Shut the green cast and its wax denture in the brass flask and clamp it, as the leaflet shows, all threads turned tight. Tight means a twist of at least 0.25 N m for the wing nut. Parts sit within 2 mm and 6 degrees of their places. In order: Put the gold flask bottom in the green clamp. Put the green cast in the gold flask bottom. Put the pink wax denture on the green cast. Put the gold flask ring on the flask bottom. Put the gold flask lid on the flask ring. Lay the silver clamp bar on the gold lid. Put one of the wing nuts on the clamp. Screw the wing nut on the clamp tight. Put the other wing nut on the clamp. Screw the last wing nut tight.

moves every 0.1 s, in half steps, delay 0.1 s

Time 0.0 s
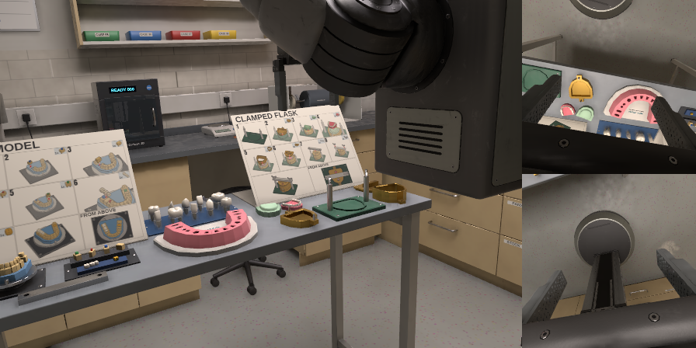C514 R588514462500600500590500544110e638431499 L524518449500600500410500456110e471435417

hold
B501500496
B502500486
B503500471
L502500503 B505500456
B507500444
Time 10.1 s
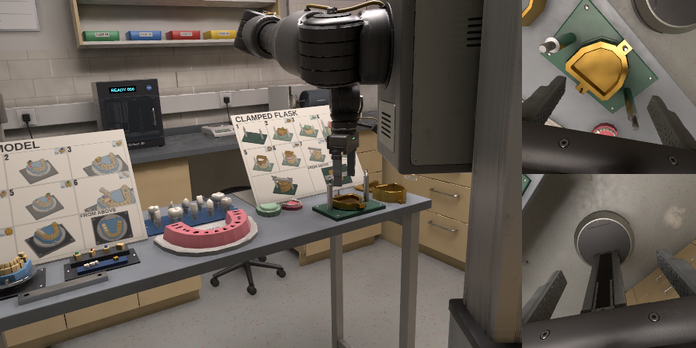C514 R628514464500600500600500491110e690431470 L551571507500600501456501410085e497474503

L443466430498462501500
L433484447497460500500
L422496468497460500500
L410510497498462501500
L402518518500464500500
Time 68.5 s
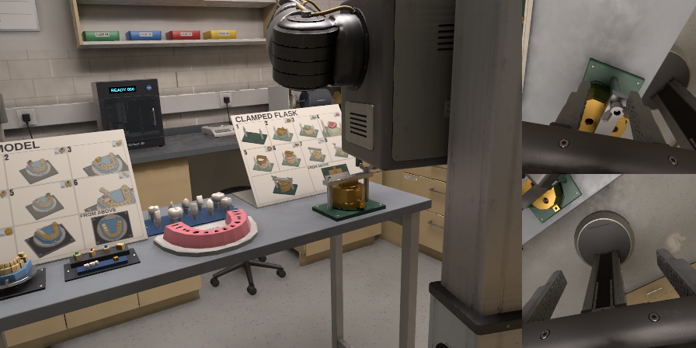C514 R602514489500600500599500517110e660431511 L572569525500600500561500421046e519469510

L452500469500492500500e456488495
L458500487500492500500
L466500511500492500500
L469500528500494500500
L478500534500492500500
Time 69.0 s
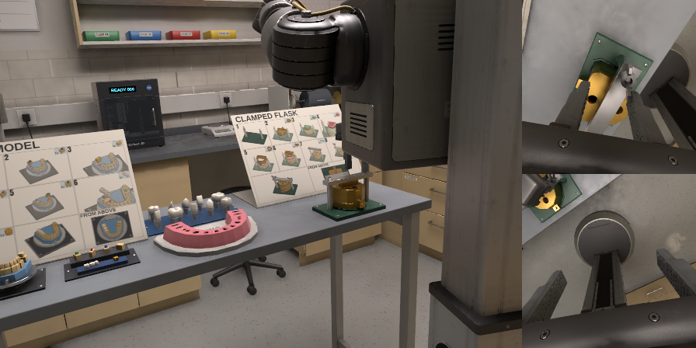C514 R601514489500600500599500517110e660431511 L563569521500600500565500424046e512467509

L492500533500492500500
L516500538500492500500
L537500543500492500500
L544500532500492500500
L541500515500492500500
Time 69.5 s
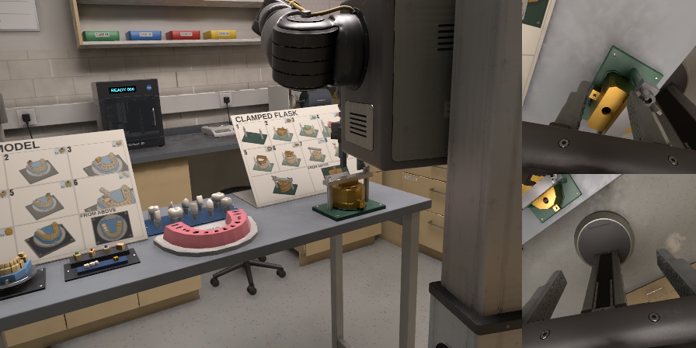C514 R601514489500600500599500517110e660431511 L563570529500600500570500429046e513469509

L534500489500492500500
L531500472500492500500
L521500467502492499500
L509500466500494500500
L486500458500492500500
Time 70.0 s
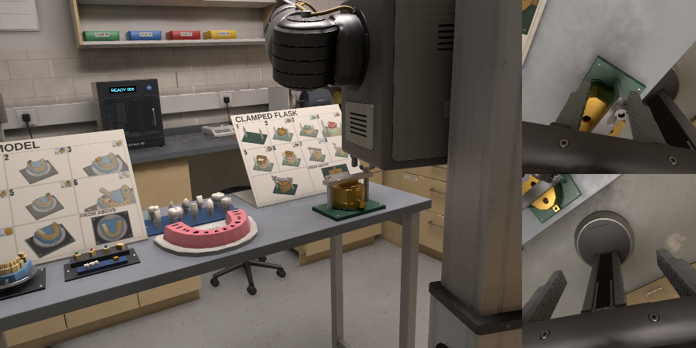C514 R601514489500600500599500517110e660431511 L570570528500600500575500434046e520470510

L466500448500492500500
L458500457500492500500
L460500477498492501500
L464498505498492501500
L463500520498492501500
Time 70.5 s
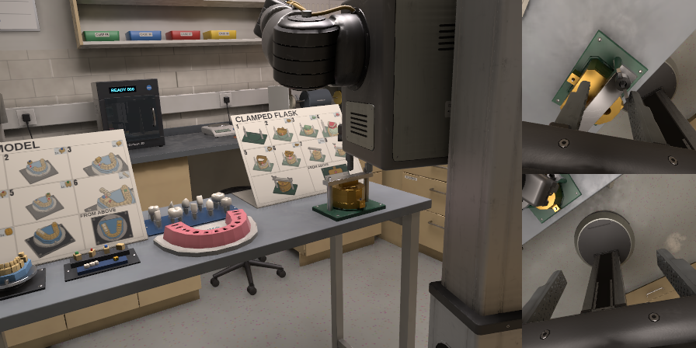C514 R601514489500600500599500517110e660431511 L564570519500600501580500440046e511470509

L471500529500492500500
L483500530500492500500
L505500541500492500500
L527500550500492500500e541502505
L535500541501492502500
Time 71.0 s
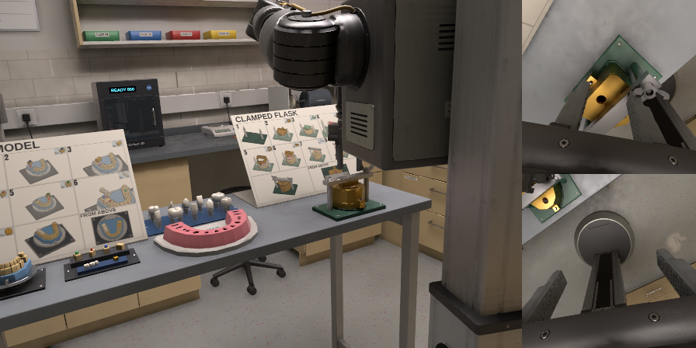C514 R601514489500600500599500517110e660431511 L560570526500600499583500445046e511471510

L535500524503492500500
L535500497502492499500
L536500481502492499500
L530498473502492499500
L519498471500492500500
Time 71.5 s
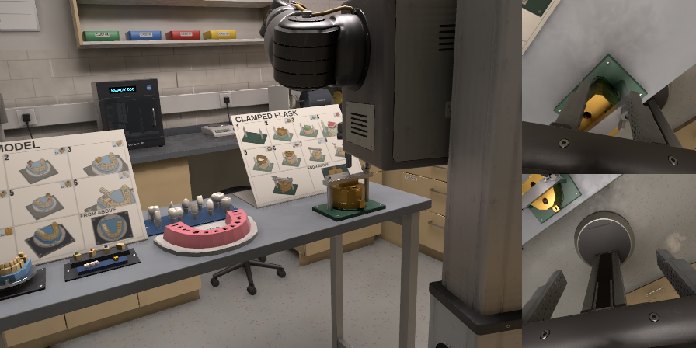C514 R601514490500600500599500517110e660431511 L567570529500600500587500450045e517471510

L503500468500492500500
L491500467499494498500
L489500476499496498500
hold
L496500495
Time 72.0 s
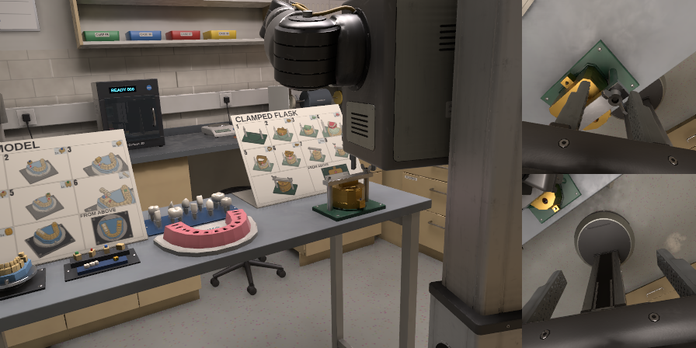C514 R602514490500600500599500517110e661431511 L569570522500600500589500455046e515471510

hold
hold
L492502486498498501500
L485502476500494503500
L478502474501492502500
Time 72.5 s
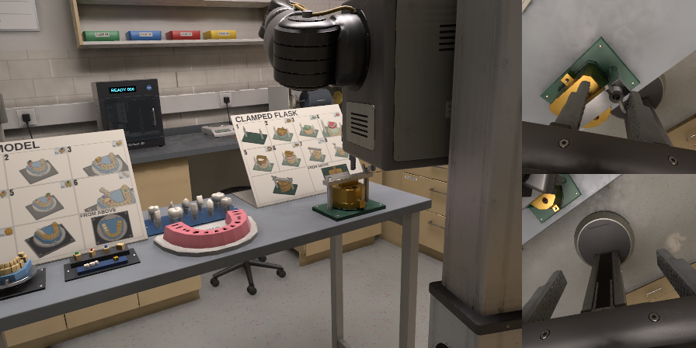C514 R602514489500600500599500517110e660431511 L568570520500600500590500456046e514471510

L475500483500492500500
L466500498500494500500
L460500510498494501500
L464500519500492500500
L476500525500492500500
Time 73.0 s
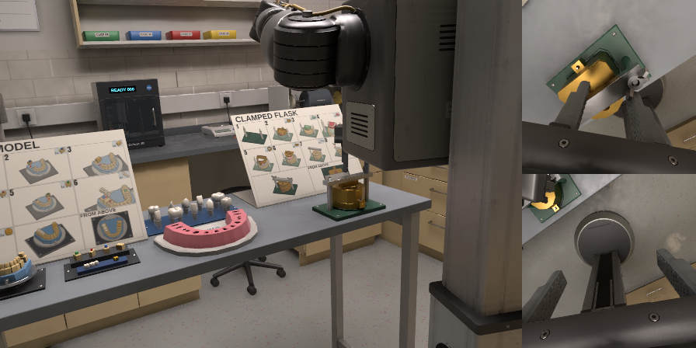C514 R602514489500600500599500517110e660431511 L562570519500600500592500461046e509471510

L497500542500492500500
L515500554500492500500
L526500548501492502500
L529500529501492502500
L535500504500494500500
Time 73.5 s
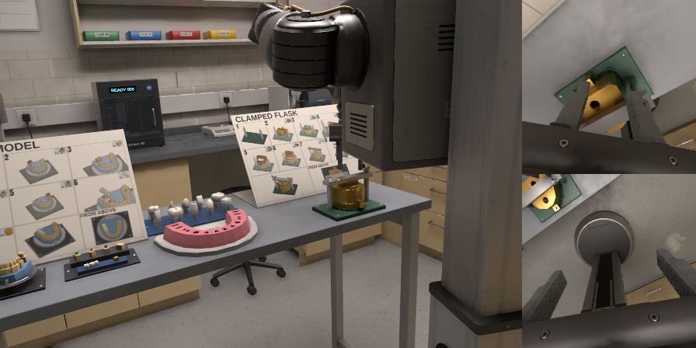C514 R602514489500600500599500517110e660431511 L562570529499600500595501468046e512473510

L542500489502494499500
L536500481502492499500
L524500475500492500500
L509500468500492500500e502494499
L499500466500486500488
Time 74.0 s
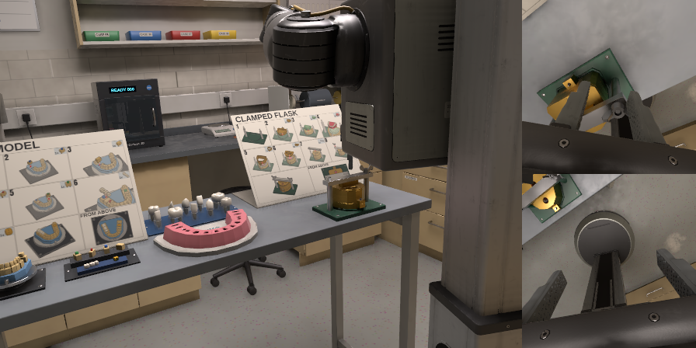C514 R601514489500600500599500517110e660431511 L568570526499600500596501473046e516474511

L504500472500448500500
L514500482499414498460
L514500492500426500460
L506502498500464500470
hold
